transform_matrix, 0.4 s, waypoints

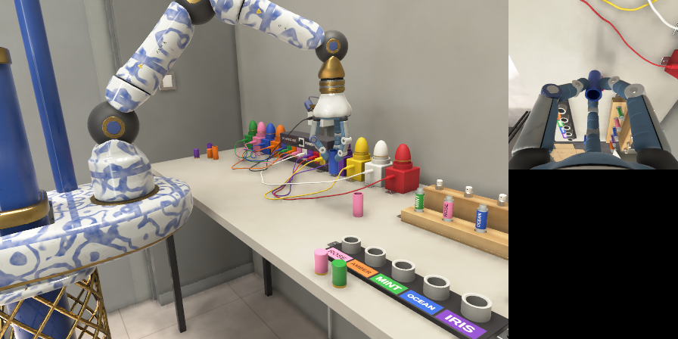R 522 -224 150, -1 -1 -100, 86 -50 0, 19, tips 0 -16 147, 15 9 147, -16 9 148. Base. Camera -74 -894 360, 47 84 -26, 86 -50 -7
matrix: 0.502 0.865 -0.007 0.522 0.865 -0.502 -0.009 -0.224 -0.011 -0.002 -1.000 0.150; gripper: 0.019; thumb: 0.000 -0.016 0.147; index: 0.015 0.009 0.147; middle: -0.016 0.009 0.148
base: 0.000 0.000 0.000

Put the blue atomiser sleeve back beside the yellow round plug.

matrix: 0.502 0.865 0.003 0.616 0.865 -0.502 -0.005 -0.095 -0.003 0.006 -1.000 0.146; gripper: 0.004; thumb: 0.000 -0.007 0.143; index: -0.003 0.002 0.137; middle: 0.003 0.001 0.137
